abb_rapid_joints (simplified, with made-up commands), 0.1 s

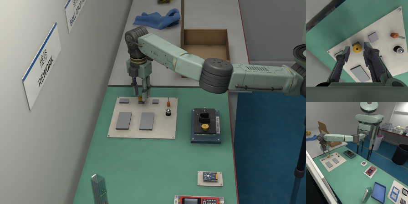R joints -15 105 94 73 74 91 75, 794 -227 48, 0 0 -100, -74 67 0, 38. Torso joints 569. Base. Camera 892 1244 1059, -8 -81 -58, -99 13 -4
MoveAbsJ [-15.2,105.4,94.2,72.8,73.9,90.7,75.4], v10, fine, tool0;
g_MoveTo 38.0;
Set_torso [569.1];
Set_base [0.0,0.0,0.0];

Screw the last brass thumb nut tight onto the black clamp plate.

MoveAbsJ [-15.4,104.6,94.8,73.6,74.6,89.6,75.0], v100, fine, tool0;
Set_base [-0.2,-0.1,0.0];
